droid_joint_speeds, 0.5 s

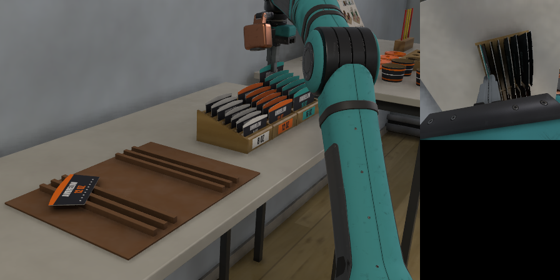R joints 54 34 51 0 95 -140, 602 -735 126, 0 0 -100, -100 7 0, 0. Camera 16 602 430, 48 -81 -34, -86 -51 2

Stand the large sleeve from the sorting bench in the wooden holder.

[0.00, 0.00, 0.04, 0.00, -0.03, 0.00, 0.86]
